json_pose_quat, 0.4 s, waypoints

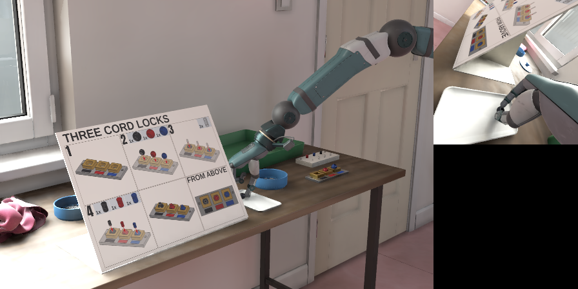R 758 279 21, 1 5 -100, 96 29 2, 4, tips 16 33 124, 16 60 126, 7 44 72. Base. Camera 551 1752 563, 18 -95 -27, -98 -18 0
{"arm": {"position": [0.758, 0.279, 0.021], "rotation": [0.011, -0.594, -0.804, -0.023], "gripper": 0.004, "thumb": [0.016, 0.033, 0.124], "index": [0.016, 0.060, 0.126], "middle": [0.007, 0.044, 0.072]}, "base": [0.000, 0.000, 0.000]}

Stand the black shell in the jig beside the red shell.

{"arm": {"position": [0.757, 0.279, 0.021], "rotation": [0.012, -0.595, -0.803, -0.024], "gripper": 0.007, "thumb": [0.016, 0.030, 0.125], "index": [0.016, 0.063, 0.126]}, "base": [0.000, 0.000, -0.001]}
